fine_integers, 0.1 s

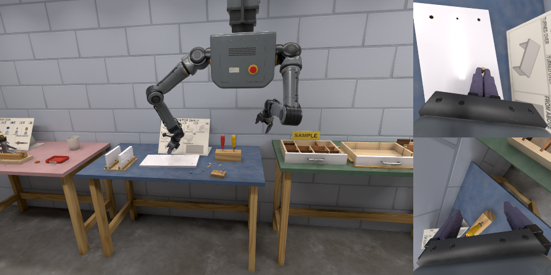R 313 -131 263, 50 22 -84, -55 -66 -50, 94. L 245 553 71, 28 49 -83, 95 -24 18, 6. Base. Camera -1364 -53 748, 93 18 -32, 18 -98 -4
31265,-13079,26290,-24861,9949,-5580,9400,24488,55295,7147,-21752,-17952,-8095,635,0,0,0

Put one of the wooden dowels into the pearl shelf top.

31270,-13103,26292,-24864,9949,-5578,9400,24729,61298,6684,-21288,-16592,-8482,0,1,0,-3
